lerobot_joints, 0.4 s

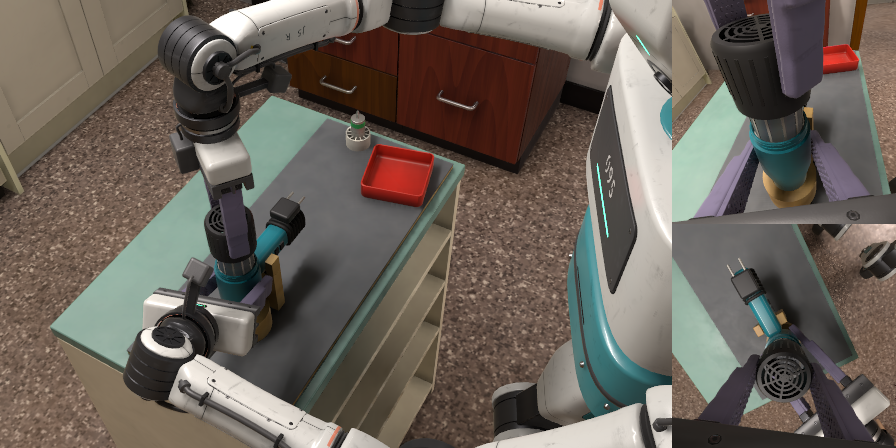R joints 96 10 -82 60 -88 99 -159, 561 -55 999, 1 2 -100, -50 86 2, 59. L joints 52 4 -28 54 79 -85 106, 561 -56 885, -10 -83 -55, -99 12 -1, 59. Torso joints 342. Base. Camera 333 553 1721, 10 -65 -75, -99 -12 -3
{"right_j1.pos": 96.2, "right_j2.pos": 10.1, "right_j3.pos": -82.4, "right_j4.pos": 60.2, "right_j5.pos": -88.4, "right_j6.pos": 99.4, "right_j7.pos": -159.5, "right_grip.pos": 46, "left_j1.pos": 51.8, "left_j2.pos": 4.0, "left_j3.pos": -27.9, "left_j4.pos": 54.3, "left_j5.pos": 79.3, "left_j6.pos": -84.9, "left_j7.pos": 106.0, "left_grip.pos": 46, "t1.pos": 341.9, "forward.pos": 0.0, "left.pos": 0.0, "turn_left.pos": 0.0}

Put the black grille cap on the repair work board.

{"right_j1.pos": 99.2, "right_j2.pos": 13.1, "right_j3.pos": -80.6, "right_j4.pos": 64.8, "right_j5.pos": -85.9, "right_j6.pos": 103.3, "right_j7.pos": -150.6, "right_grip.pos": 39, "left_j1.pos": 51.7, "left_j2.pos": 4.0, "left_j3.pos": -27.8, "left_j4.pos": 54.2, "left_j5.pos": 79.4, "left_j6.pos": -84.9, "left_j7.pos": 105.9, "left_grip.pos": 39, "t1.pos": 341.9, "forward.pos": -0.2, "left.pos": 0.0, "turn_left.pos": 0.0}
